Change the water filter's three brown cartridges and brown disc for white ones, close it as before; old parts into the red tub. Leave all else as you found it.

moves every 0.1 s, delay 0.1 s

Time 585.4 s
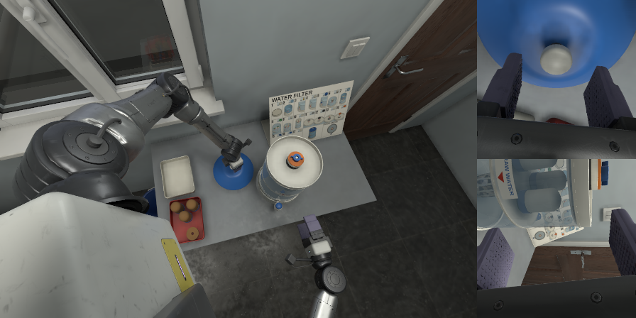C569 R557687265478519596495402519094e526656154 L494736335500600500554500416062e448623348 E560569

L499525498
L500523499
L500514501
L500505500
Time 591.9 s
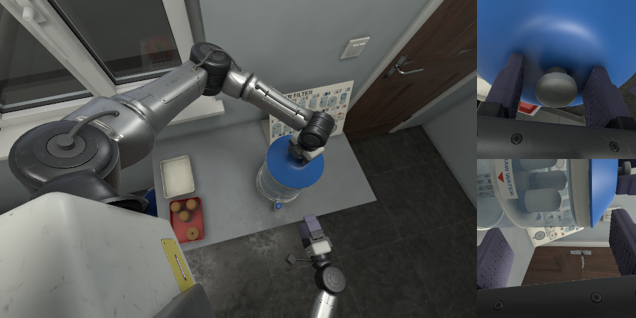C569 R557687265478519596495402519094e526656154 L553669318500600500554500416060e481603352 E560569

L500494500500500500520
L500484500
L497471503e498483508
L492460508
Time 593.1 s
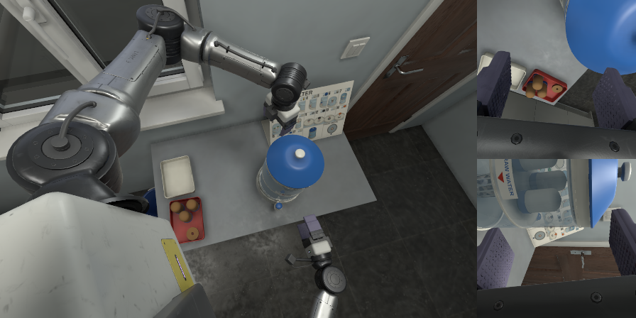C569 R557687265478519596495402519094e526656154 L531649341500600500554500416080e455589364 E560569

hold
hold
L500500500
hold
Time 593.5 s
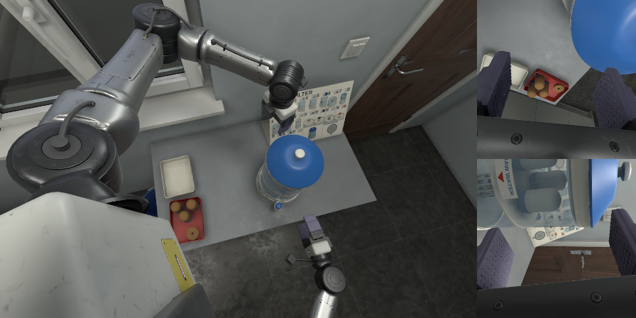C569 R557687265478519596495402519094e526656154 L530649342500600500554500416080e453588364 E560569

hold
hold
hold
hold
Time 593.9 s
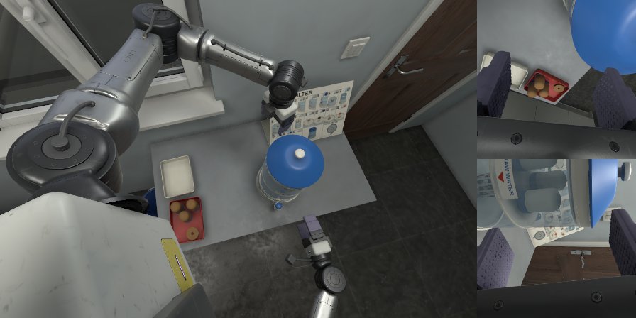C569 R557687265478519596495402519094e526656154 L530649342500600500554500416080e453588364 E560569

hold
hold
hold
hold
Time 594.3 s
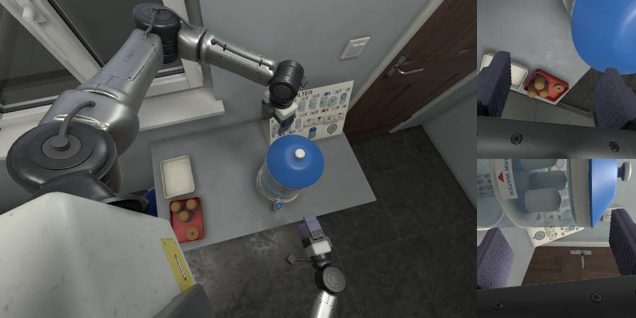C569 R557687265478519596495402519094e526656154 L530649342500600500554500416080e453588364 E560569

done
